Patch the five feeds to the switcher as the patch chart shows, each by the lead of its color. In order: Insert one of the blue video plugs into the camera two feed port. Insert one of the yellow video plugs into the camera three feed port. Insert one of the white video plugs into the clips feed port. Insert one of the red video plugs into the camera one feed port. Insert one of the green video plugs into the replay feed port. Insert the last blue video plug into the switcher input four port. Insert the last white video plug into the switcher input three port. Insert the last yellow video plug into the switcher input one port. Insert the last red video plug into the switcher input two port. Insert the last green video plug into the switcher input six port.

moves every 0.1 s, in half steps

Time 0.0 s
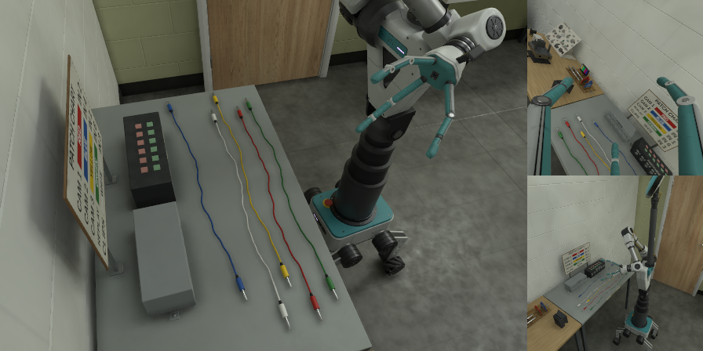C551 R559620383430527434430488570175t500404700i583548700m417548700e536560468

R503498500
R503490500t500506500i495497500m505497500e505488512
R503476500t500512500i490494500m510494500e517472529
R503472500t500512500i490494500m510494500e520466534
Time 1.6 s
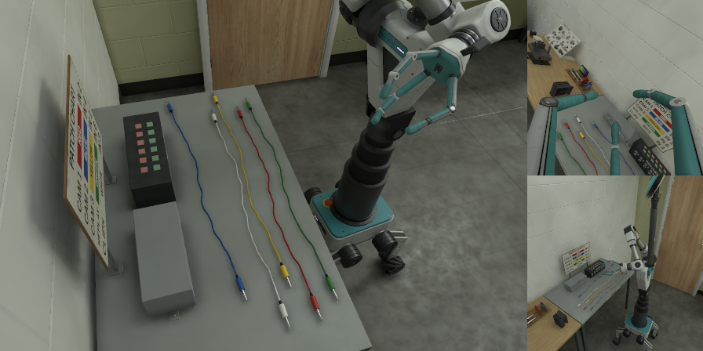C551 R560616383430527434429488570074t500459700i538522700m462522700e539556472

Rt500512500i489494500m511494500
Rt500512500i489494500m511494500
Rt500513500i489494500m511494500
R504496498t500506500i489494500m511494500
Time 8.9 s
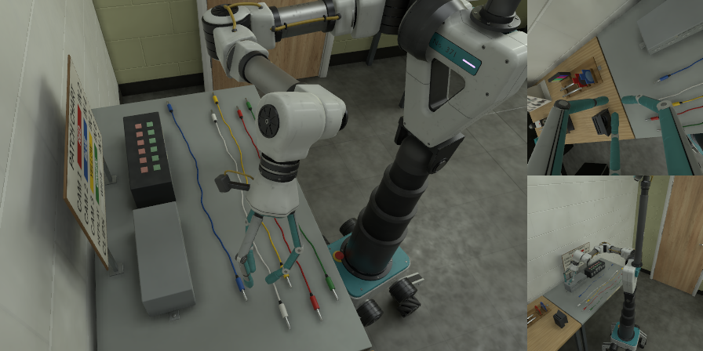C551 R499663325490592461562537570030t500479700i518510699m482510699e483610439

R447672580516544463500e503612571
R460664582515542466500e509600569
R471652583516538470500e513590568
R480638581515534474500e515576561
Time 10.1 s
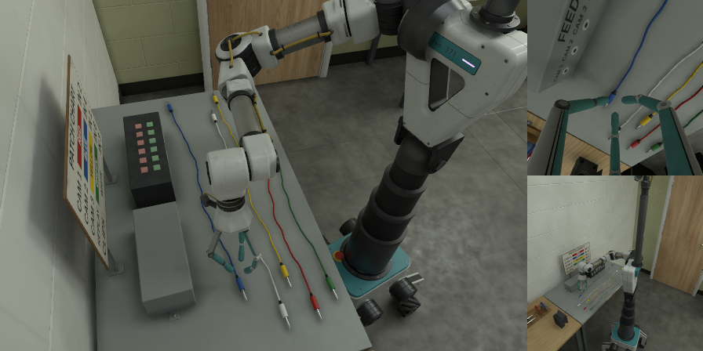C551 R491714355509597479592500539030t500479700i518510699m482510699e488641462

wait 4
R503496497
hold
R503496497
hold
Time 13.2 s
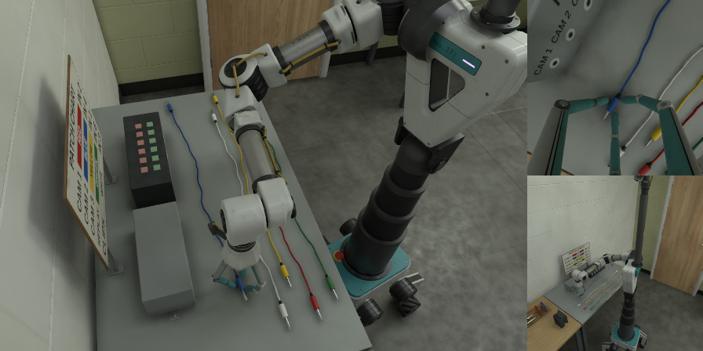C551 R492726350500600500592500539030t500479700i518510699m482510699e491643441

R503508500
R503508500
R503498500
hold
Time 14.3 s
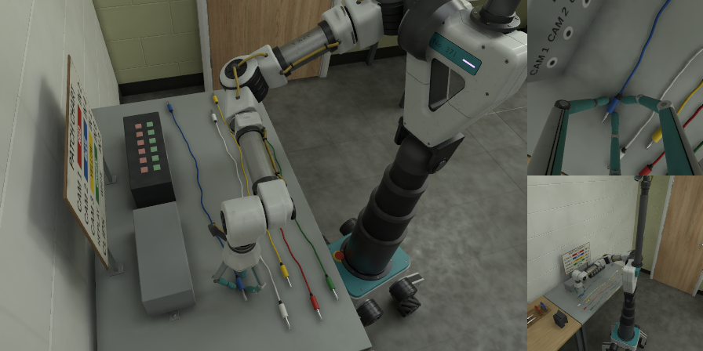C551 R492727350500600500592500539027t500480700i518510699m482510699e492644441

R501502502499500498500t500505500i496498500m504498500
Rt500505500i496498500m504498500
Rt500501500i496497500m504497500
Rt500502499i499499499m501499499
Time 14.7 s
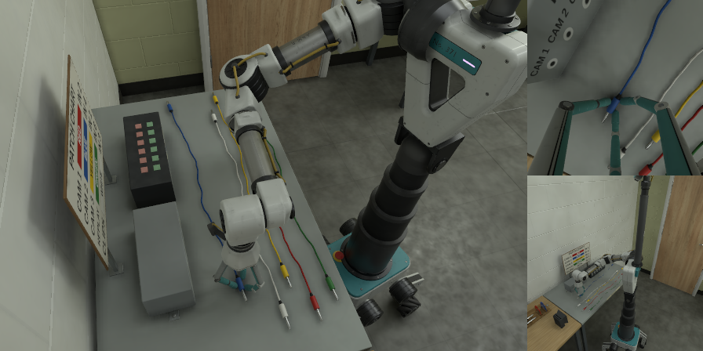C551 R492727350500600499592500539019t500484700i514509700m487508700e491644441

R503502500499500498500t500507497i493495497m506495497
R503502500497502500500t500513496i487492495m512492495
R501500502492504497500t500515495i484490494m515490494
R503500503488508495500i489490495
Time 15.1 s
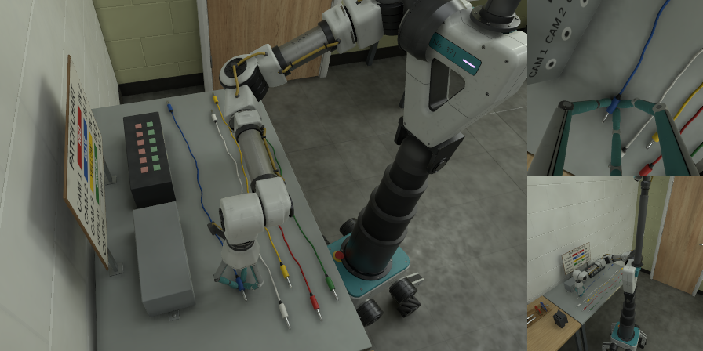C551 R492727350501600497593500537010t500486699i506507697m493507697e491644443

R501502507478510490500i490491495m511491495
R501502507470514489500
R501504510464516489500
R502504511463516487500
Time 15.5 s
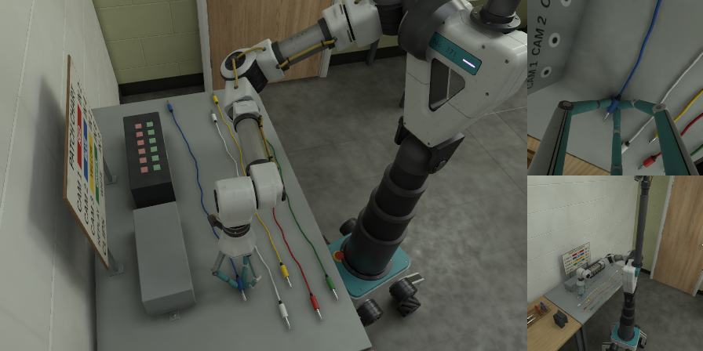C551 R492727350506598479595500530009t500486699i506507697m494508697e491647454

R502506511461516488500
R502508511461516488500
R503508510460516490500
R503510510461516491500
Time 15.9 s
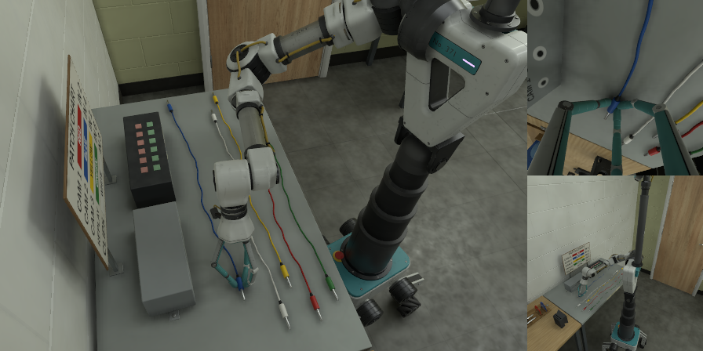C551 R492727350509590457598500521009t500486699i505507696m495508697e494652470

R505510509461516491500
R505510509461516491500
R505512509459516493500
R505510509462516496500
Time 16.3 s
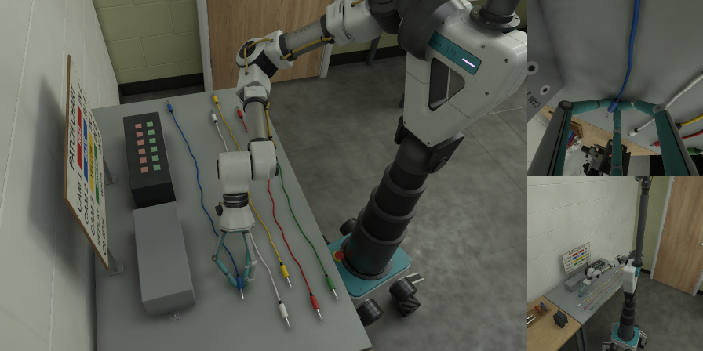C551 R492727350507577436599500512008t500486699i504507695m495508697e500657484

R507500508473512497500
R505488503i495492498m509490495
R504478499
R503472497
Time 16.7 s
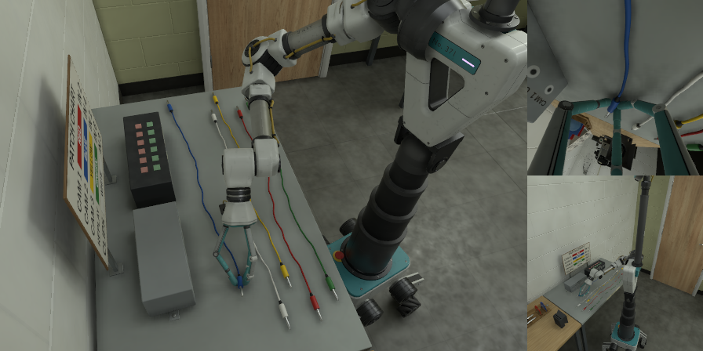C551 R492725350506571430600500508008t500486699i505507696m495507697e504660490

R504478499
hold
hold
Ri493491497m507490496
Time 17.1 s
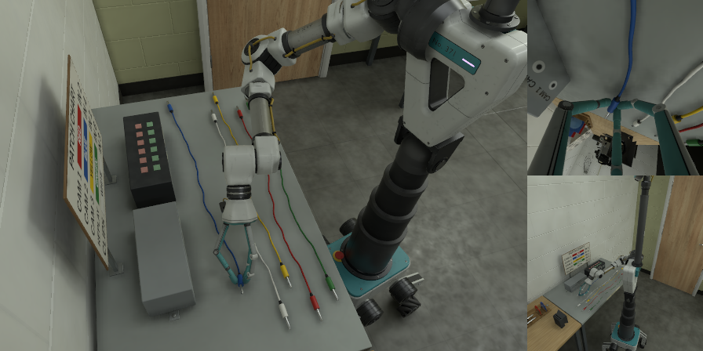C551 R492724350506571430600500508008t500486699i505507696m495507697e503659491

R502498499
hold
R503492500500502500500t500522492i484486492m517485491
R504484499503508500500t500529488i476480486m526480485
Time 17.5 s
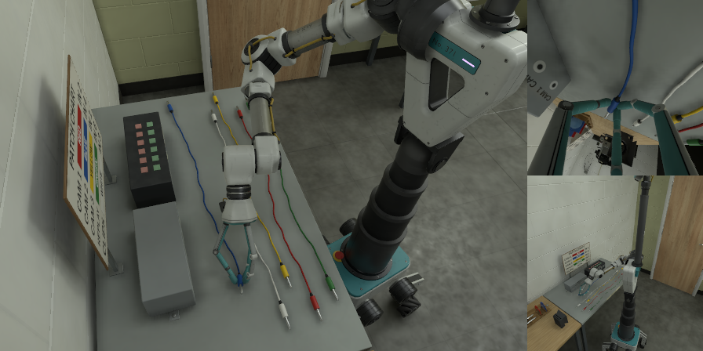C551 R492723350505571430600499507007t500486699i504507696m495507697e503659491

R506472500506518500500t500530487i475480485m526479484
R506460500508530501500t500531487i475480485m526479484
R503450503513544500500
R500444506517558498500
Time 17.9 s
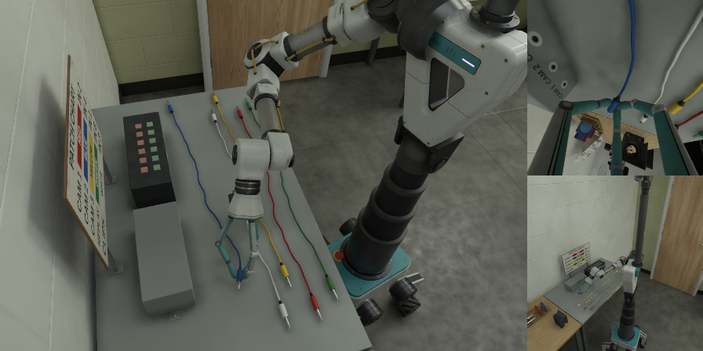C551 R492717351493575434599499489007t500486698i504507696m496507696e505662490

R494444508520568496500
R489452512522574495500
R484464511520576493500
R481476511521576490500
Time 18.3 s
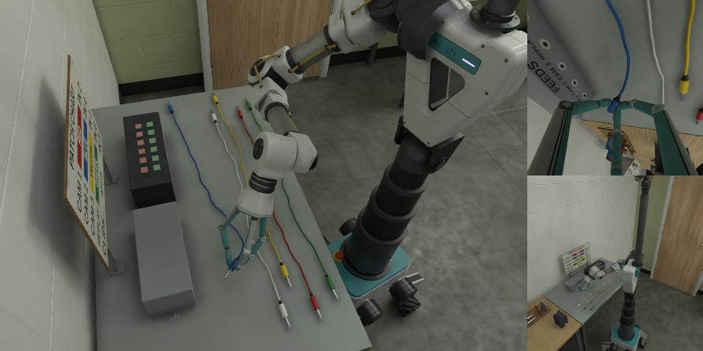C551 R488710354472583451586499449007t500486698i504507696m496507696e508669480

R478486511518576487500
R475496511517576486500
R472510511515576484500
R468522506514574483500i475479485m525478485
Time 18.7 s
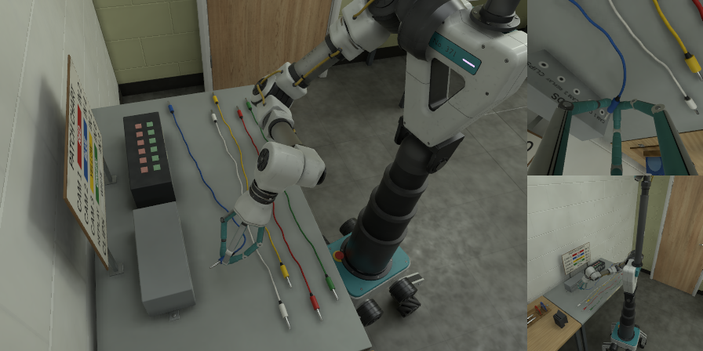C551 R482711358463589475555499416006t500486698i504507696m496507696e511673464

R469532503511568482500
R470536499508558485500
R477534498505542488500
R482528497
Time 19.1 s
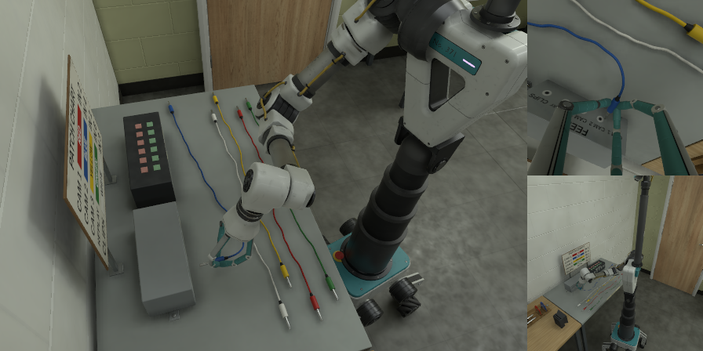C551 R477717359466593491526500403006t500486698i504506696m496507697e514676453

R487520498
R493512498
hold
Ri476478485
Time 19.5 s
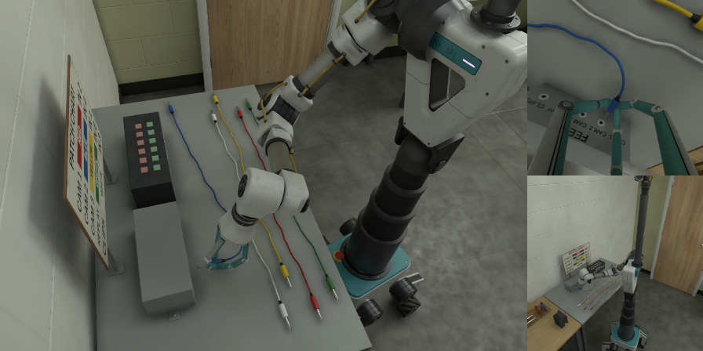C551 R476720359466594491524500403006t500486698i504506696m496507697e514676452

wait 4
R503498500
hold
hold
R500496500500502500500
R496496498m524478485
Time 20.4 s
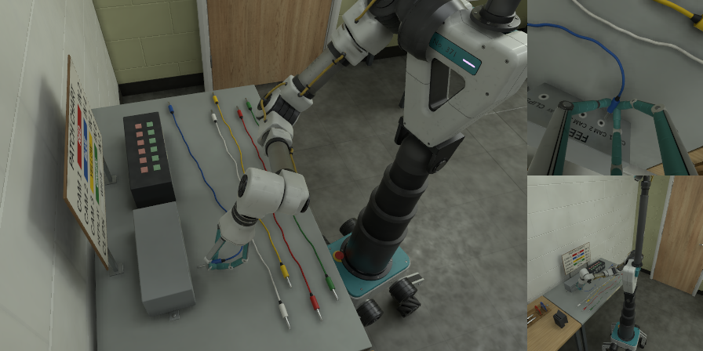C551 R476720359466594491524500403006t500486698i504506696m496507697e514676452

R493496498502502499500
R492496497
R490496498502502499500
R490496498
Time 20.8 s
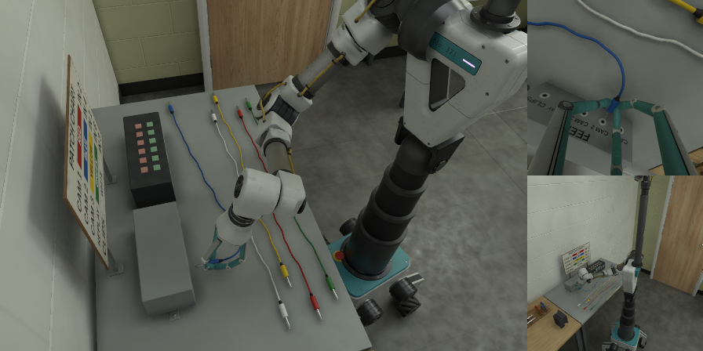C551 R474720359467594492523500403006t500486698i504506696m496506696e514675451

R490496498
R489496496
R489498496
R488498495
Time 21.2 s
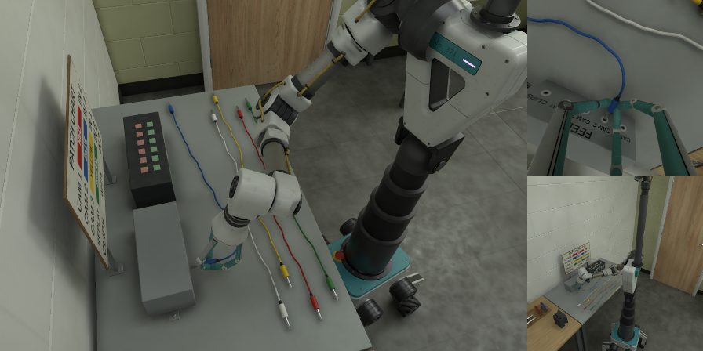C551 R472719358467594493522500403006t500486698i504506696m496506696e513674450

R488498495i477477485m523477486
R488496495
R489498496
R489498496498500504500
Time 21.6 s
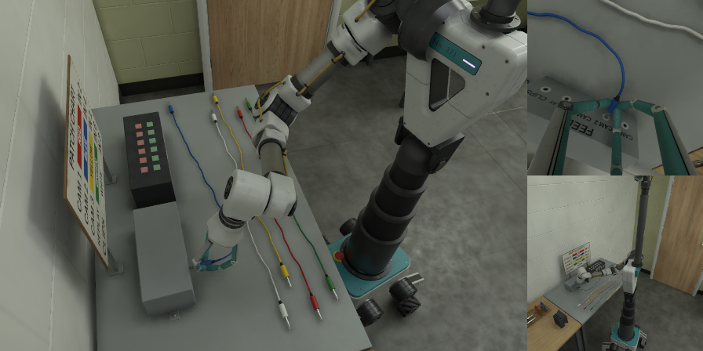C551 R470719357467594492522500403006t500486698i504506696m496506697e512673449

R492498497498500507500
R492498497499500508500
R489498496499500508500
R485498495497502508500
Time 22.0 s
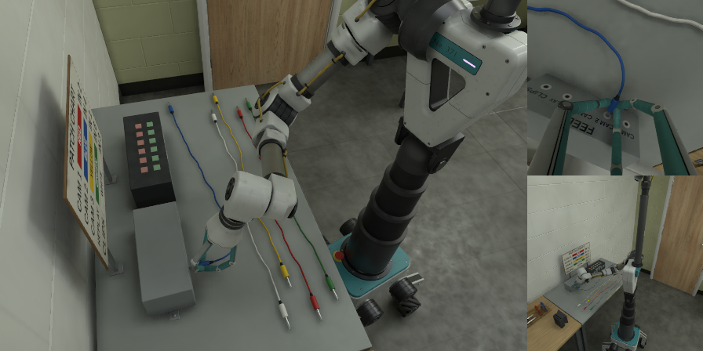C551 R468720357464593492523500403006t500486699i505505696m497506696e512674449

R485496495t500532486i475478484m521477486
R490498498498500504500
hold
hold
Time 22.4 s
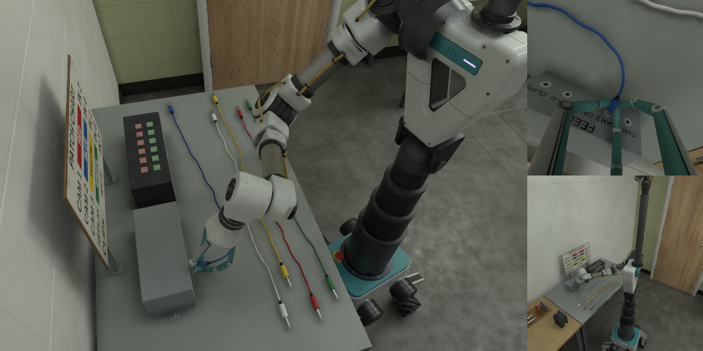C551 R467720356462592491522500403006t500486698i505505696m497506696e512674450

R497496500t500524490i481483489m517485490
R501498502500502500500t500508497i493494497m505494497
R503498500t500499500i501500500m499500500
R504498502503500500500t500499500i501500500m499500500
R512498505506488500500t500499500i501500500m499500500
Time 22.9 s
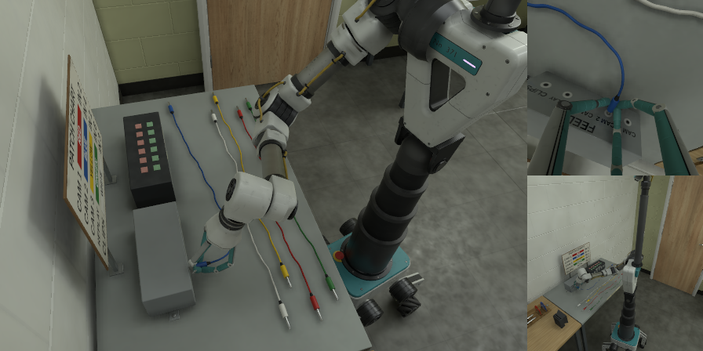C551 R467720356462592491522500402010t500483699i506507697m495508697e512674450

R522498507510476502500t500499500i501500500m499500500
R529498509511466504500
R531496508512462505500t500501501i507500503m494499502
R532496510512462505500t500503501
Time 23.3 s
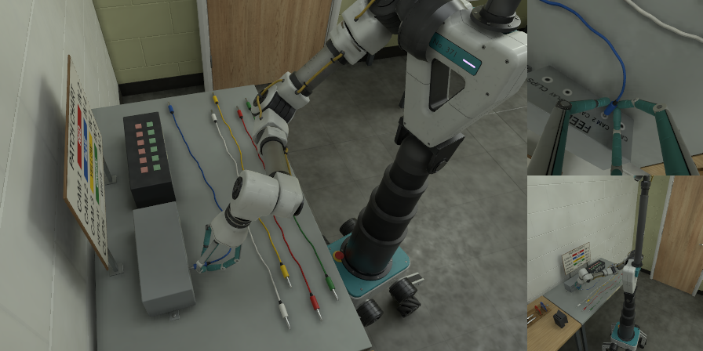C551 R470720358461592490538506408013t500483699i508507698m493508698e511673453

R529496509512464505500t500504501
R524496506508474503500t500505500
Rt500506500
R506498500t500506500
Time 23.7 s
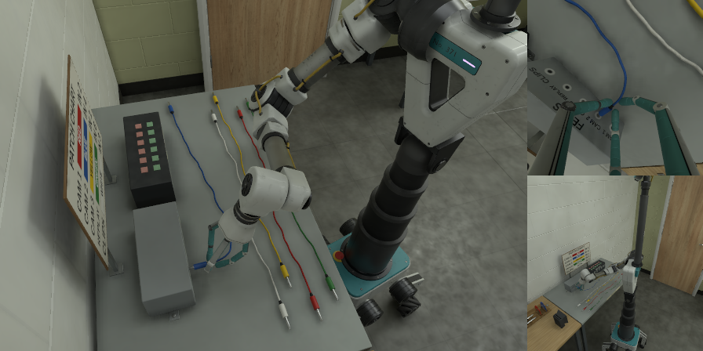C551 R474719359461591489552512416014t500488700i513508700m488507699e509672456

Rt500506500
Rt500505498i494496498m505497499
Rt500511495i486491494m513492495
R500498497t500512495i484490494m514491495
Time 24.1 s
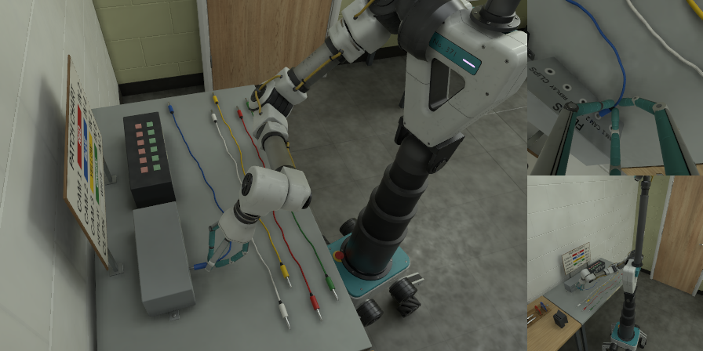C551 R474719359461591489552512416006t500492699i510506699m492505698e509672456

R499498496
R493498495
R484496493t500512495i486492495m511492495
R477496491t500515494i483491493m514491493
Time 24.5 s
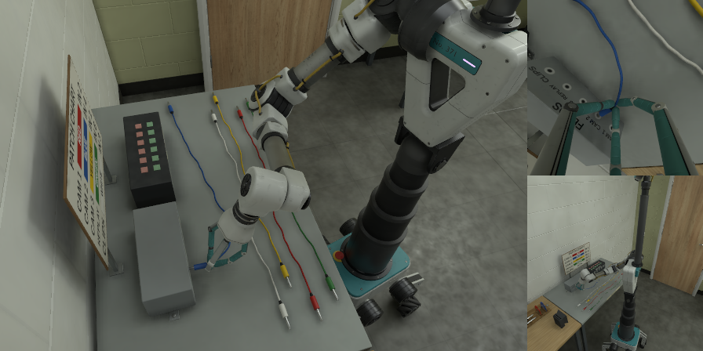C551 R474719359461592489553512416004t500493699i509504698m494505698e509672455

R470494489t500517493i480489492m517488492
R466494487t500519492i477488490m519486490
R459492485t500521491i474486488m520484489
R454492484498500504500t500518493i477489491m515485492
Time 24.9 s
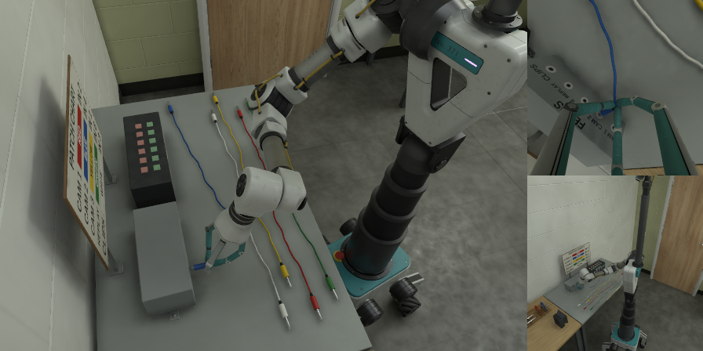C551 R472719359463592490553512416003t500494698i509503697m499507696e508671454

R450492482t500512496i483492495m508489496
R452492481t500507498i490496498m501493499
R473494487t500505499i492498498m498494500
R480494489
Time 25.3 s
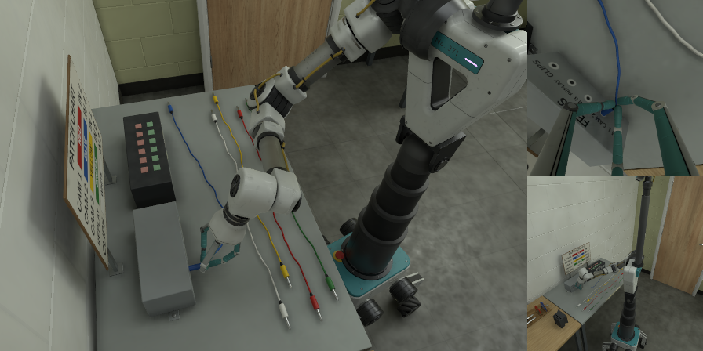C551 R469719358463592490553513416005t500494698i513504699m499507696e508670453

R491496492
R500498497
R509500498
R510500499
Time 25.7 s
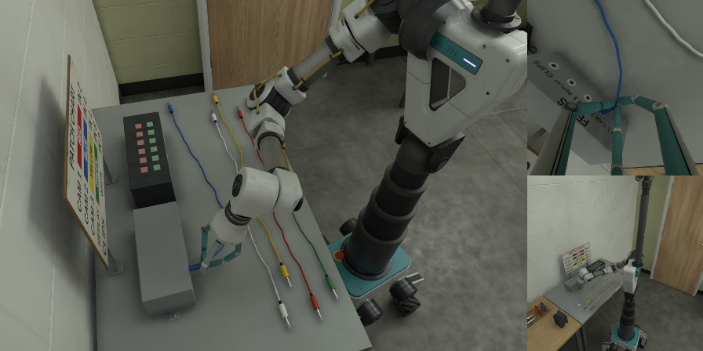C551 R470719358461592489553512416005t500493699i513504699m498506697e508670454

hold
hold
hold
R503498500t500508497i489496497m502495498
Rt500510497i488495497m504494498
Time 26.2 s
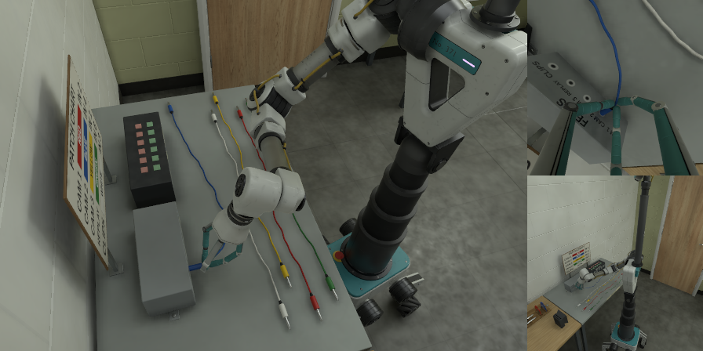C551 R471719358461591489553513416004t500492699i511504699m496505697e508671455

R502498499t500511496i487495496m506494497
Rt500512496i486494495m507493497
R503498500t500513495i484493494m509492496
Rt500514495i483492494m510491495
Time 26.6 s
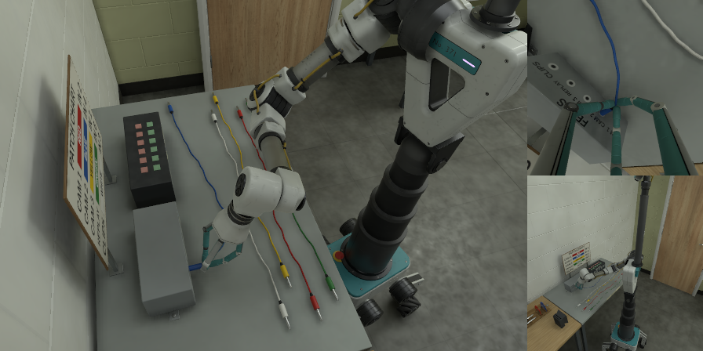C551 R471719358461591489553512416003t500493699i510504699m497506697e508671455

Rt500515494i482492493m511490494
Rt500516494i480491492m513489493
Rt500517493i479490491m514488492
R503498497t500514494i482492492m511489494
R503500497t500503497i493498497m500495498
Rt500490500i505505500m488502502
Rt500486501i509508502m484505503
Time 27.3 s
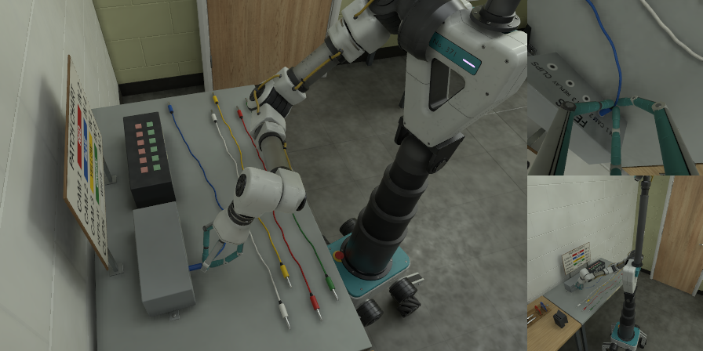C551 R471719358461591489553512416011t500488698i511506698m491506698e509671455

Rt500486501i510508501m483507503
R502498499t500494501i506504501m493504501
Ri501501500
Rm501500500
hold
R506496500
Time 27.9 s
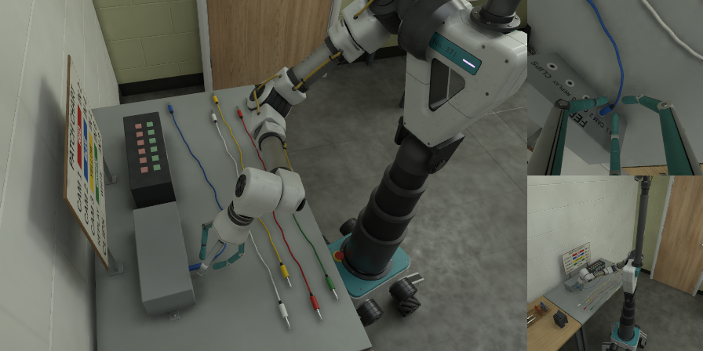C551 R471719358461591489553512416031t500478700i518511699m481511700e508671455

R510490502
R517480504
R529468507498492501500
R545456509495478504500
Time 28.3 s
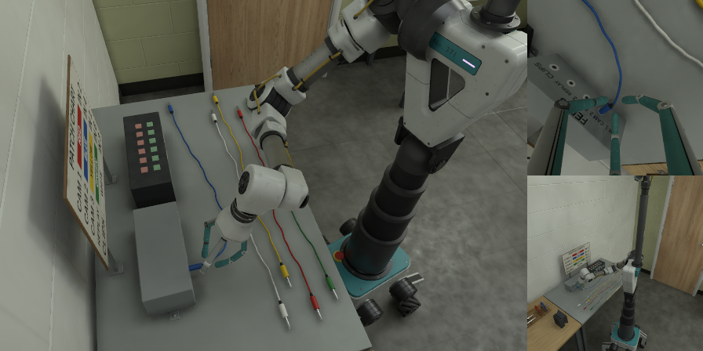C551 R473717358461591488553512416031t500478700i518511699m481511700e508671455

R563448512493460504500
R581446515490444503500
R594452514490432501500
R600462512492426499500
